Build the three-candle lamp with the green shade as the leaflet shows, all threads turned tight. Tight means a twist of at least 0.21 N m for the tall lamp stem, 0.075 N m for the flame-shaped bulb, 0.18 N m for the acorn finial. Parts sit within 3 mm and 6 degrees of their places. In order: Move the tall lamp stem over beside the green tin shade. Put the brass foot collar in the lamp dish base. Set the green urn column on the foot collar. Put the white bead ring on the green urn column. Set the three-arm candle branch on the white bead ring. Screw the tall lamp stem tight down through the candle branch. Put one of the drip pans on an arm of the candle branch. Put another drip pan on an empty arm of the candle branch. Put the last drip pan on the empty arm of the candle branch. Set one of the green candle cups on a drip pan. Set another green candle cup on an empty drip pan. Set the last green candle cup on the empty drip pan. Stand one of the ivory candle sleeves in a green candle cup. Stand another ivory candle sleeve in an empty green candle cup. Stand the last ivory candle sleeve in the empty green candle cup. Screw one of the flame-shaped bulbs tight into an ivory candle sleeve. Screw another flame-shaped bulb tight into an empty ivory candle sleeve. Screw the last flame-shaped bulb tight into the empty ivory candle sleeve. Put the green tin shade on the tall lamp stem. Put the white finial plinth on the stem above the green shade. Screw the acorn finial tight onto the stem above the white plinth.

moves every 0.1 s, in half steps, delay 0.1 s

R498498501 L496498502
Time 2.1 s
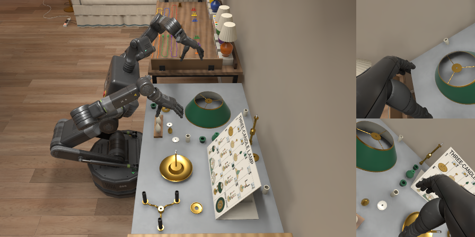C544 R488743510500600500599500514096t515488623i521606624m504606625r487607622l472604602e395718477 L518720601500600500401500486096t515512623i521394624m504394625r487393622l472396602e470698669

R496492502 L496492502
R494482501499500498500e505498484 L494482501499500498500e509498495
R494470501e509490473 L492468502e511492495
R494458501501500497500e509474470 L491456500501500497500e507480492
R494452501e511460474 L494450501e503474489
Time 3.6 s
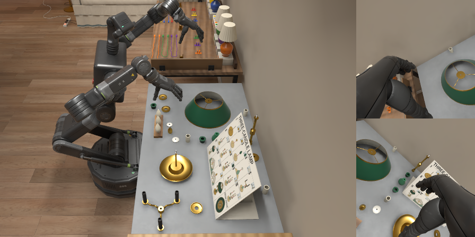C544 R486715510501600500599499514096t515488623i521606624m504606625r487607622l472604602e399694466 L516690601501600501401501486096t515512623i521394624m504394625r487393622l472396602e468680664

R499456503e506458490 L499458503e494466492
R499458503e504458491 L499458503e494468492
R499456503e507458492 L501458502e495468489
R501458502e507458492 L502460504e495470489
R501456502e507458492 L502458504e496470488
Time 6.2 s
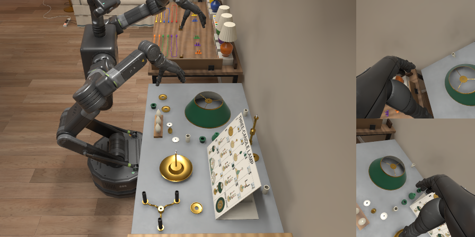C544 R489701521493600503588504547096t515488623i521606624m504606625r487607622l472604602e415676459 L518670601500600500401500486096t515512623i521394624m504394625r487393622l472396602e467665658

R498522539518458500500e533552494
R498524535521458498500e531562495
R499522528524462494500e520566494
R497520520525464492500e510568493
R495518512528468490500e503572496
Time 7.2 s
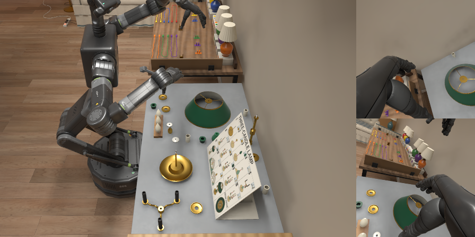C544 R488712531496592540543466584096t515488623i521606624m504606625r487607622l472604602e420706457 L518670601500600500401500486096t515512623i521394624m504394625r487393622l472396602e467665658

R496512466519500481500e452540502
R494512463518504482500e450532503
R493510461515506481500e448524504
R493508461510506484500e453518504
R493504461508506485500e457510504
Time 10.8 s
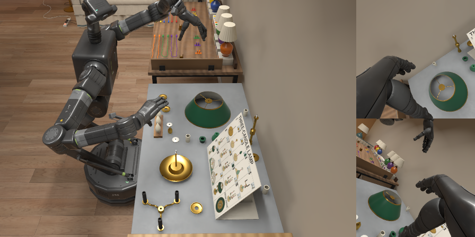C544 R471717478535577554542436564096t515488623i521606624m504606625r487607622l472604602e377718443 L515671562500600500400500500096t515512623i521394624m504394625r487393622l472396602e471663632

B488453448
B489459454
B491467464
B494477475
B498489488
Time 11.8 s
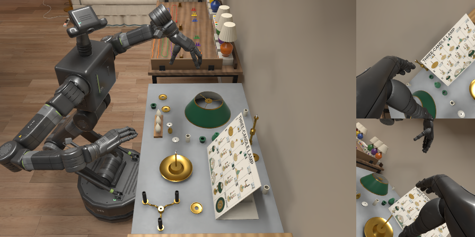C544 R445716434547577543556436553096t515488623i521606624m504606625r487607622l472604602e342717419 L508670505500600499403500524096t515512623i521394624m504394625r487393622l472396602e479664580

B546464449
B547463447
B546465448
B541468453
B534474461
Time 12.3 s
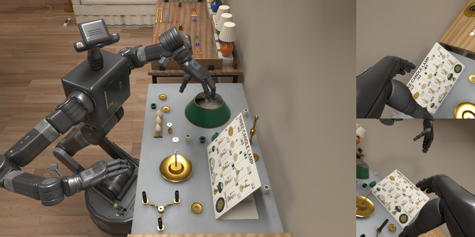C544 R441717396555577534565436540096t515488623i521606624m504606625r487607622l472604602e337718405 L517671454500600501410500543096t515512623i521394624m504394625r487393622l472396602e503663536

B525481471
B515489483
hold
hold
hold
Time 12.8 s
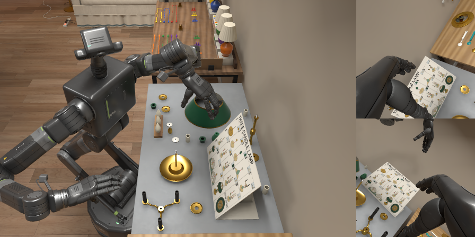C544 R437717384557577530568436535096t515488623i521606624m504606625r487607622l472604602e333718398 L517670436500600501413500549096t515512623i521394624m504394625r487393622l472396602e511663514

hold
hold
hold
hold
hold
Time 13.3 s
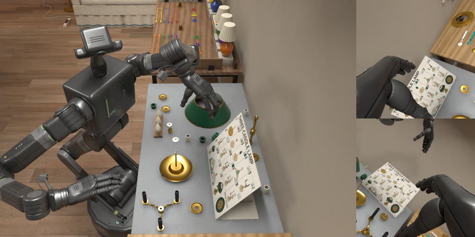C544 R437717384557577530568436535096t515488623i521606624m504606625r487607622l472604602e333718398 L517671436500600501413500549096t515512623i521394624m504394625r487393622l472396602e511663514

hold
hold
L505500506
L511504512500502500500e506496517
L529514530500508500500e520494544
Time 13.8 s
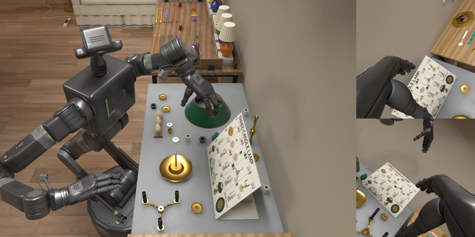C544 R437717384557577529568436535096t515488623i521606624m504606625r487607622l472604602e334718398 L517671437500600500413500549096t515512623i521394624m504394625r487393622l472396602e511664514

L549524551500512500500e533500573
L569534573498516501500e545520592
L580540585498520501500
L584544589500520500500
L587546590500520500500
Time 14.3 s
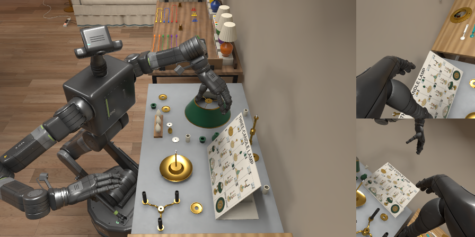C544 R437717385557577529568436535096t515488623i521606624m504606625r487607622l472604602e333718398 L530678450500600500419500559096t515512623i521394624m504394625r487393622l472396602e520668534

L586544588500522500500
L587544590500522500500
L587544590500522500500
L587546590500520500500
L587546590500520500500
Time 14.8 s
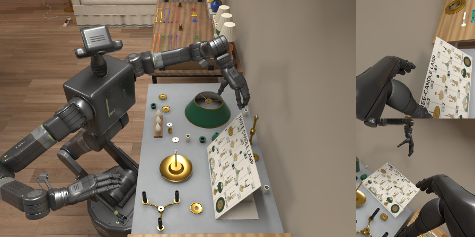C544 R437717384557577529568436535096t515488623i521606624m504606625r487607622l472604602e333718398 L556691476500600500434500575096t515512623i521394624m504394625r487393622l472396602e526683558

L590546591500522500500
L588544592500522500500
L587544590500520500500
L587544590500520500500
L582544586500520500500
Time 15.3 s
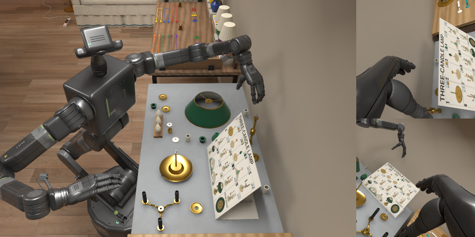C544 R437717384557577529568436535096t515488623i521606624m504606625r487607622l472604602e333718398 L578703500500600500449500586096t515512623i521394624m504394625r487393622l472396602e525693572

L572538575500518500500
L557530558501516497500
L536518535501510497500
L517510520
L506502508
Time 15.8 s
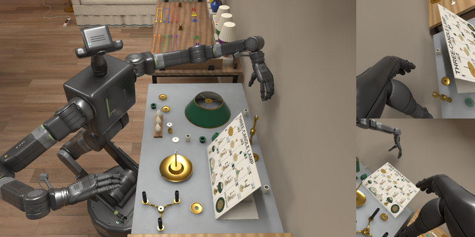C544 R438717384557577529568436535096t515488623i521606624m504606625r487607622l472604602e333718398 L593712515500600500461500592096t515512623i521394624m504394625r487393622l472396602e525695572

hold
hold
L500498500500502500500
hold
L499498503
L498500505
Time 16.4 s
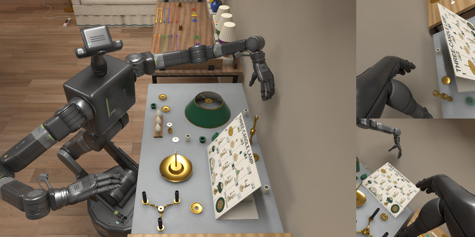C544 R437717384557577529568436535096t515488623i521606624m504606625r487607622l472604602e333718398 L594712516500600500462500592096t515512623i521394624m504394625r487393622l472396602e525695571

L500500509
L502500508
L502500508
L500500504
Le498496505
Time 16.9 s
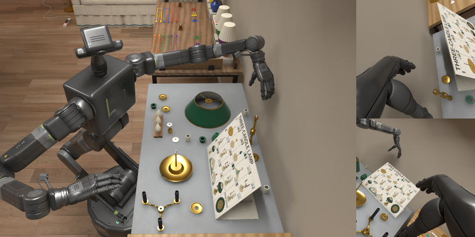C544 R437717384557577529568436535096t515488623i521606624m504606625r487607622l472604602e333718398 L594712517500600500462500592096t515512623i521394624m504394625r487393622l472396602e525695572

hold
hold
L500504500
L502512499
L507532496500496500500
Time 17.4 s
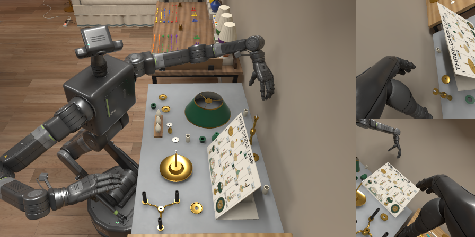C544 R437717384557577529568436535096t515488623i521606624m504606625r487607622l472604602e334718398 L594713517500600500462500592096t515512623i521394624m504394625r487393622l472396602e525695573

L512552492500494500500
L516574487500494500500
L519586484500492500500
L517582485500492500500
L512564489500492500500
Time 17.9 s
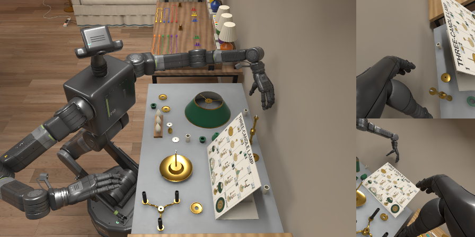C544 R437717384557577529568436535096t515488623i521606624m504606625r487607622l472604602e334718398 L597728514500600500457500590096t515512623i521394624m504394625r487393622l472396602e525702572

L508540494
L503520496
hold
L500500500
hold
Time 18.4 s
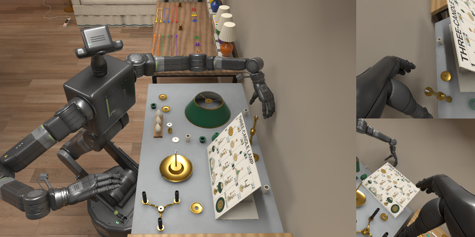C544 R437717384557577529568436535096t515488623i521606624m504606625r487607622l472604602e334718398 L599738513500600500454500589096t515512623i521394624m504394625r487393622l472396602e525707571

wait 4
L499498503
hold
L499498503
hold
hold
hold
Li501500500r500508501l500501501
Li502500500m501500500r500538496l502520507
Li502500500m502500500r502563471l505552498
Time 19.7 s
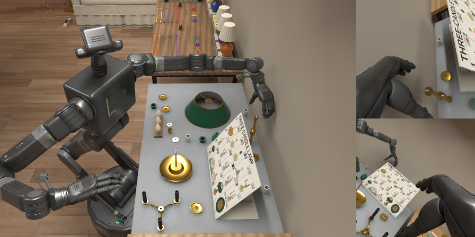C544 R437717384557577529568436535096t515488623i521606624m504606625r487607622l472604602e334718398 L599738513500600500454500589096t515512623i522395624m504394625r487399622l472397603e525707571

Lr502553450l507562471
Lr502526452l505541452
Lr501504473l502514462
Ll500500483
Ll500499496
